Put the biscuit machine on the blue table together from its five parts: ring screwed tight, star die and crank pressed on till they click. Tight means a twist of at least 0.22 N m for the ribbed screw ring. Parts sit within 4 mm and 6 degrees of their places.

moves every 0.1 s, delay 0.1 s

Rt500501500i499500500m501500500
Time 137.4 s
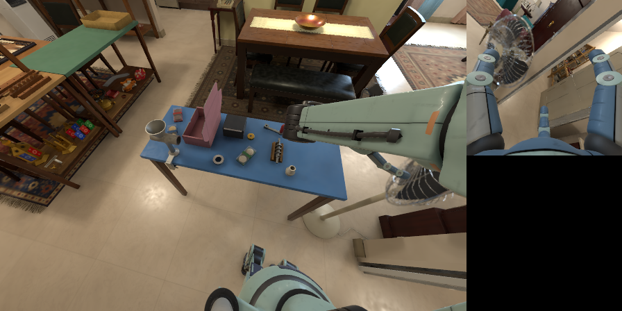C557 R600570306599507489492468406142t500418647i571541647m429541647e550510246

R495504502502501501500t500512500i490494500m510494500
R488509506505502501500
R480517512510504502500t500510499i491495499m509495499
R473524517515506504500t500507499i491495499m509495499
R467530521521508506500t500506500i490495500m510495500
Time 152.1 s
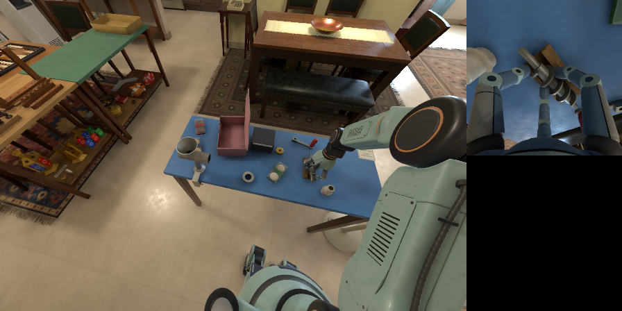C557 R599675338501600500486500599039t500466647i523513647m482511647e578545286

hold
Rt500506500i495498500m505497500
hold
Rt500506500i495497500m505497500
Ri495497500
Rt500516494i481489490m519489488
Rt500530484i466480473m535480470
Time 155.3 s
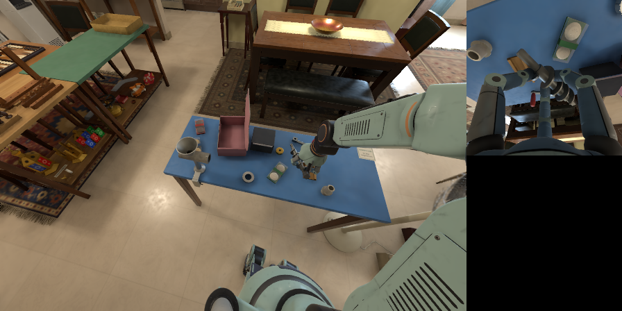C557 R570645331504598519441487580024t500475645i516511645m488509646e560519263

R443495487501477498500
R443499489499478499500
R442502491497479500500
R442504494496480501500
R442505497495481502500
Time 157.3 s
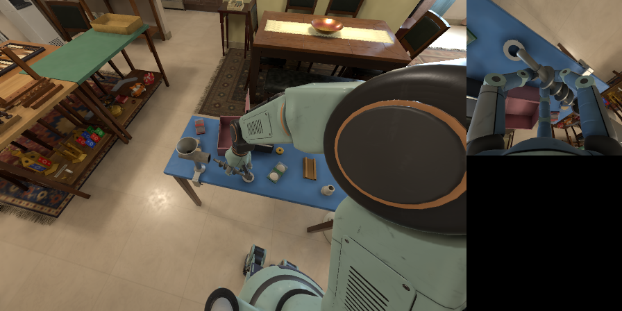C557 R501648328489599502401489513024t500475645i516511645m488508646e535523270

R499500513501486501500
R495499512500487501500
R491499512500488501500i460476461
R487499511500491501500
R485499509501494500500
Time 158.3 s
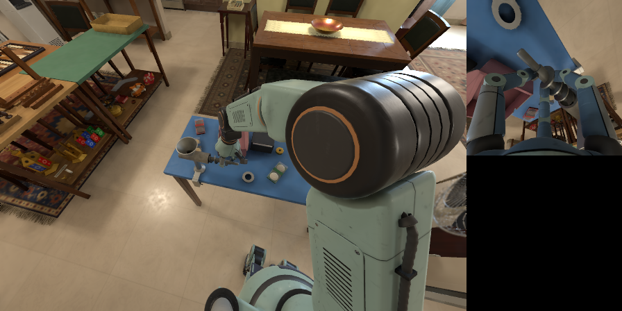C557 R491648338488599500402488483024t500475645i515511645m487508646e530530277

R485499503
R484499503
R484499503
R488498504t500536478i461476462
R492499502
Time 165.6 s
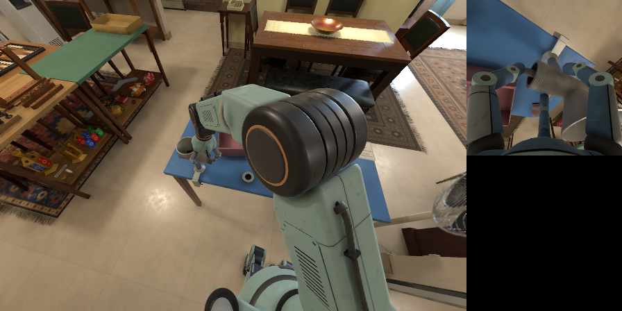C557 R468648341484599500403485521067t500458647i536521647m464521646e518538280

Rt500502499
hold
R501499500t500500501i495497500m504498500
R504497500
R508495498t500499500m504498500
R516490496t500502500m501499500
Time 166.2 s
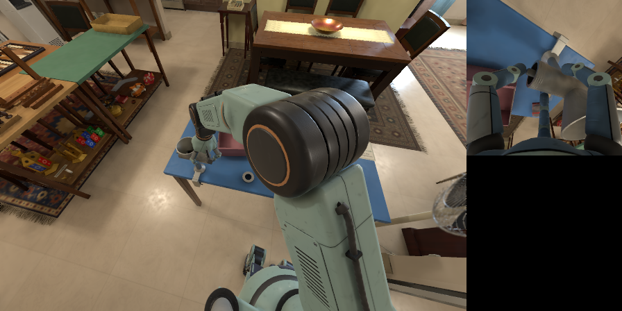C557 R468647341484599500404484521063t500459647i533519647m466520646e519537280

R526484494502501500500t500512497i488493496m512493497
R538480491507506499500t500505500i499499500m502499500
R547479488512512498500t500507499i492495498m509495498
R552479486514514498500t500498501i505503501m496502501
R555482487512514498500
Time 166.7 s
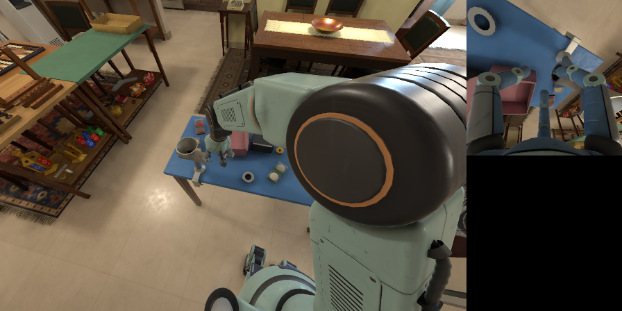C557 R485638338486598512406483528047t500466646i526515646m473516645e530524270

R556485488510513498500
R556487489507513498500
R557490489504513499500
R559493490503513499500
R558497490501512499500
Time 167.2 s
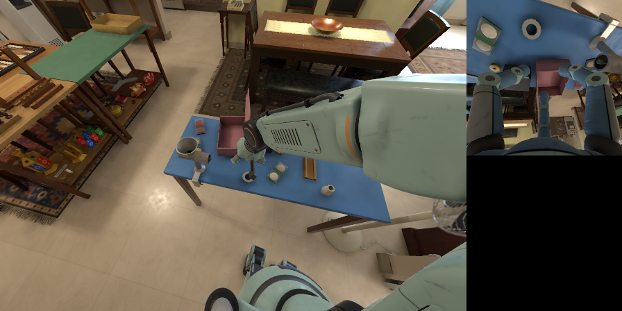C557 R515630332493595531415478548054t500465646i530517646m470517646e545512252

R557501491499512499500
R556505491497511499500
R556507491496510499500
R557511491495510500500
R557514490494510500500
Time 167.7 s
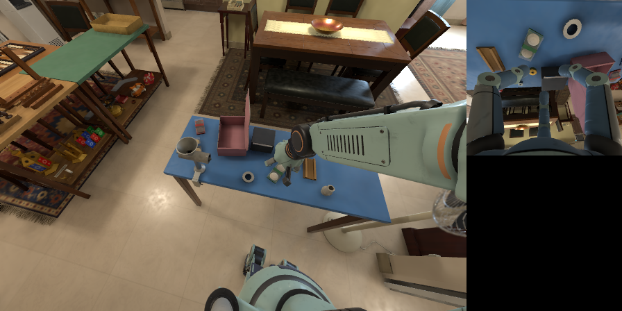C557 R547631327500595530427479565054t500465646i530517646m470517646e553509245

R557517490494510500500
R554519491494509500500
R553522490493508500500
R553524490493508501500
R552527490493508501500
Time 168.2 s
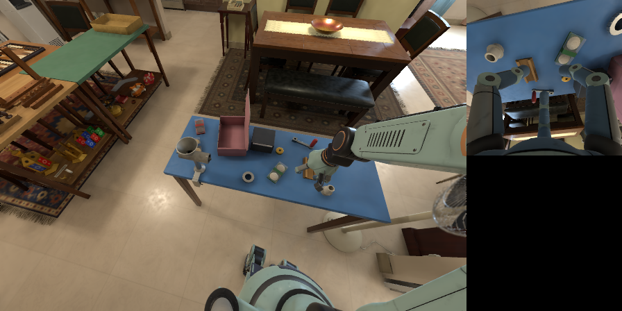C557 R577640321502598519439486578054t500465646i530517646m470517646e561513252

R550529491493508501500
R547530491493508501500
R540528492493507501500
R531525493494506501500
R523521495495505500500
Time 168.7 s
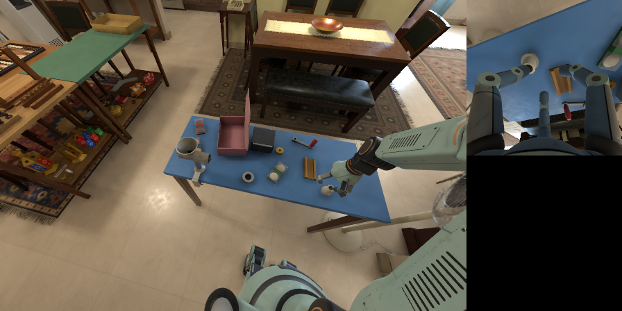C557 R603656315501600506452495587054t500465646i530517646m470517646e575524265

R513514497496503500500
R505509499498502500500
R501505500499501500500
hold
hold
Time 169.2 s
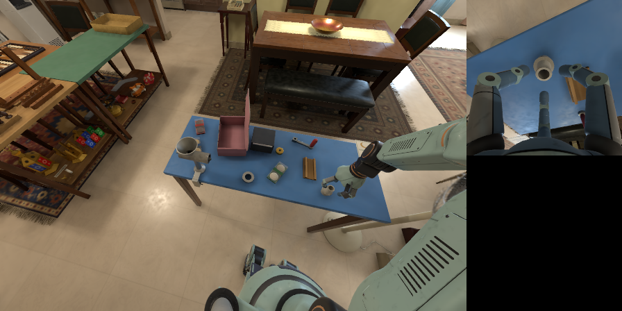C557 R610663313500600500457500590054t500465646i530517646m470517646e581530270

R500500500t500501500
R500503500t500504500i497498500m503498500
R501507500
R501513500t500504500m503498500
R501517500t500504500i497498500m503498500
R500515500t500504501i497498501m503498501
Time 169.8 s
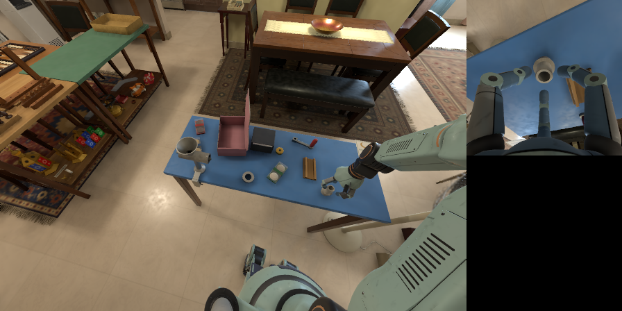C557 R610666313500600500457500590047t500469646i528516646m472516646e582532271

R500510500t500504501i497498501m503498501
Rt500505500i496498500m504498500
Rt500506500i495498500m505497500
R500500500t500506500i495497500m505497500
Rt500506500i496498500m505498500
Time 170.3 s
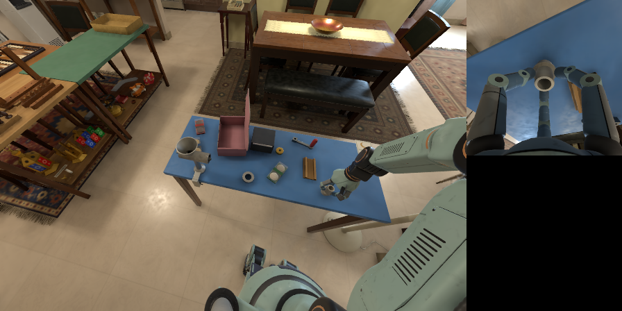C557 R610671313500600500457500590035t500476647i523513647m477513647e584534273

Rt500506500i496497500m505497500
Rt500506497i493496497m507496497
Rt500515492i481489489m519489489
Rt500524486i470483479m529483479
Rt500525485i468482477m531482477
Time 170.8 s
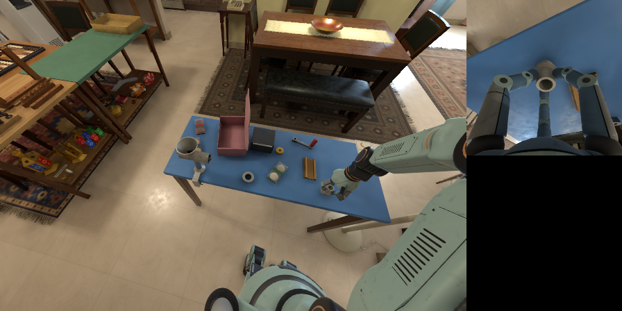C557 R610671313500600500457500590027t500481647i520511647m481511647e584534274

hold
R500499500
R500496500i468483478
R498491500
R491484501504504500500
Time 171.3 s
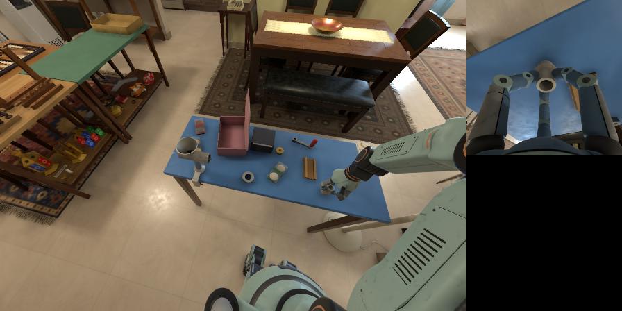C557 R610670313500600500457500590025t500482646i519511646m482511646e583534273

R481477502508508501500
R466473504509511504500
R454473506509512506500
R447475507508513508500
R444478507506514510500
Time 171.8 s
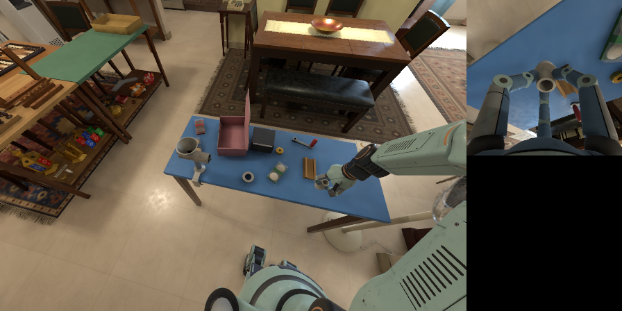C557 R596658315497599513471486595025t500482646i519511646m482511646e574523265

R442480509504514513500
R441483509502514516500
R440488509499515521500
R438493510496515526500
R440499511492514530500
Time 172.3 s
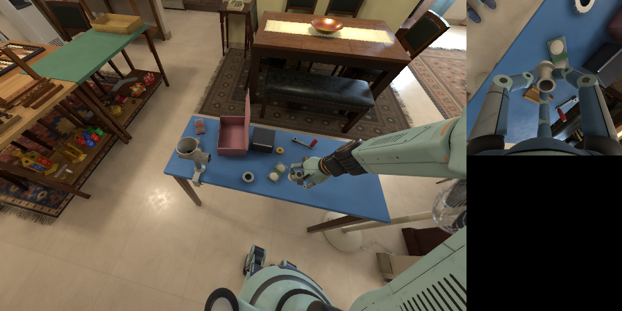C557 R564648320477595522503478598025t500482646i519511646m482511646e564517259

R440504511490514535500
R440508511489513539500t500523487i467484478
R441511511489512542500
R441513512490513543500
R443513512492513541500
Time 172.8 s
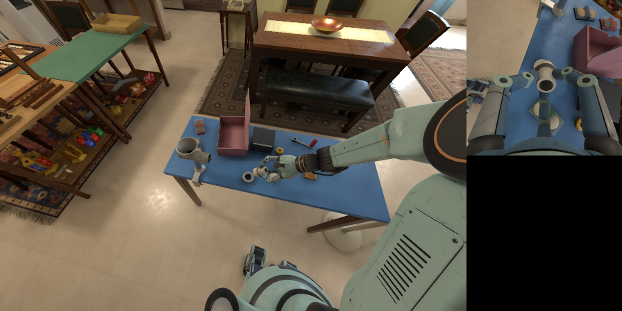C557 R530651325428567518532510594025t500482646i519511646m482510646e566530276

R445511511494514538500
R448509510496514535500
R458507509497512528500
R467506506498510522500
R479504504499508515500
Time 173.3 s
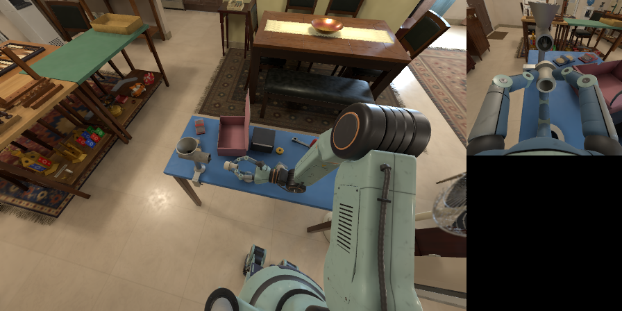C557 R501654331407514533536543583025t500482646i519511646m482510646e561558298

R489503502499505509500
hold
R499501500500501501500
R500500500m532484478
hold
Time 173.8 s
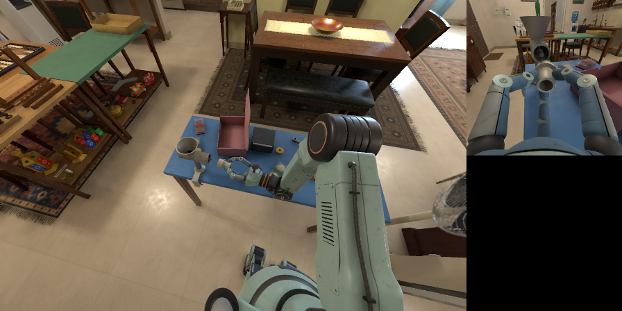C557 R495655332408501540535550579025t500482646i519511646m482510646e556567303

hold
R498497501500499500500
R496494502500497500500
R493492503500495500500
R491492504500494500500
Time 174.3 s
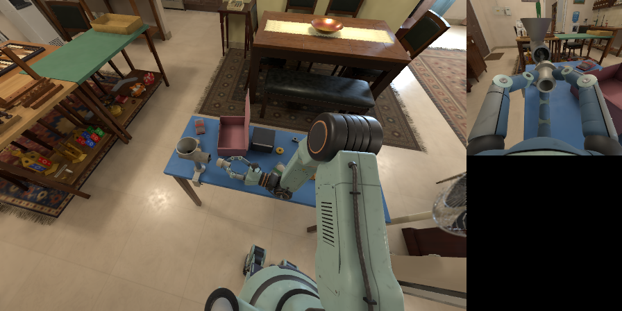C557 R494654332408501539534550580025t500483646i519511646m482511646e555566302

R490493505500494500500
R490494505500494500500
R491496505500494500500
R492498504500495500500
R492500504500496500500
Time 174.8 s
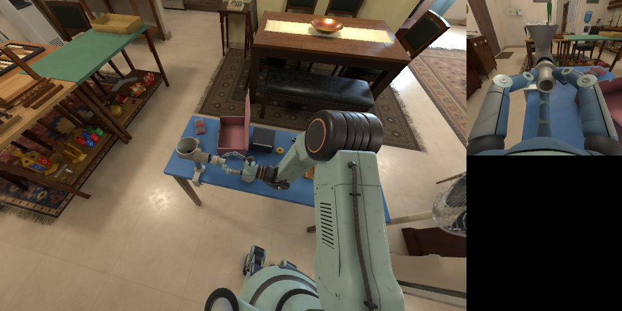C557 R489650335404501528525550583025t500483646i519511646m482511646e553563302

R492500503500497500500
R491500503
R491500503
R490500503
R490500502
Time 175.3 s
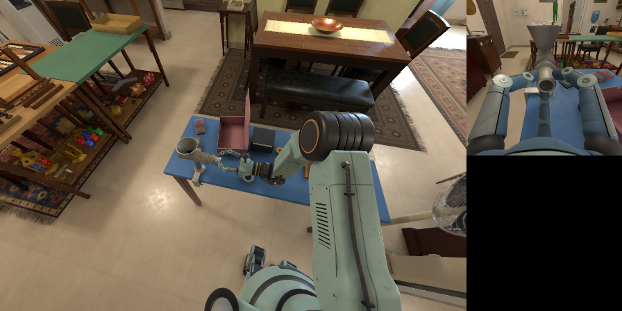C557 R484650336403501524521550584025t500483646i519511646m482511646e550564302

R491500502
R494500502
R496500501
R497500500i467484477
hold
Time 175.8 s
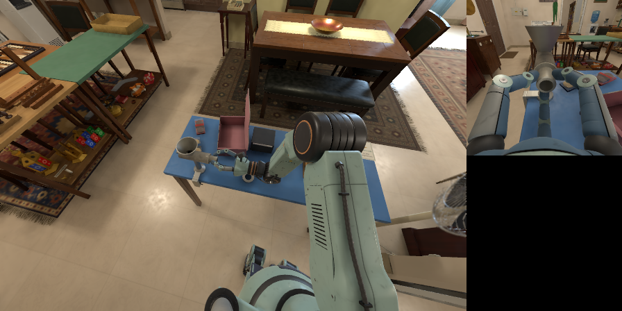C557 R480650337403501524521550584025t500483646i519511646m482511646e547564302

hold
R500500500
hold
R499500500
hold
R500500500
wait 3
R499500500t500516492i475489486m524488486
R498500500t500505498i492497497m507496497
Rt500499500i501500500m499500500
Rt500497500i503501500m498501500
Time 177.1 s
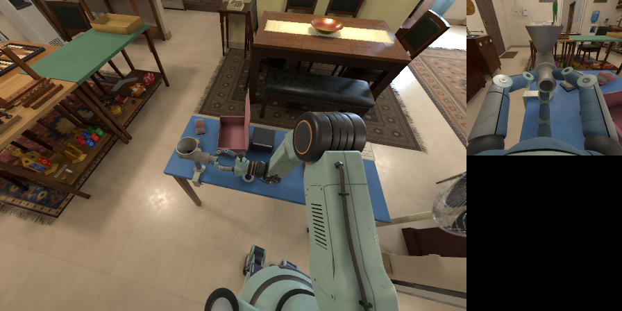C557 R480650337403501524521550584027t500482646i520512646m481512646e546564302

Rt500493500i504502500m496502500
Rt500479500i516509500m484509500
R503500499t500473500i521512500m478513500
R509500498t500480500i515509500m483509500
R517499496502498497500t500491500m492504500
